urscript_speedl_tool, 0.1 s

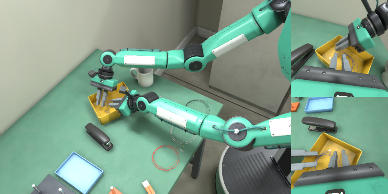R -262 1008 791, -26 79 -56, -91 0 42, 15. L -198 980 765, -76 51 41, 47 0 88, 15. Camera 1053, -5 78 63, 100 6 0

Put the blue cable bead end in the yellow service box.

speedl(in_tool([0.049, -0.003, -0.122, 0.00, 0.00, 0.00]), a=5) # right
rq_move(221) # right
speedl(in_tool([0.085, 0.000, -0.089, 0.00, 0.00, 0.00]), a=5) # left
rq_move(220) # left
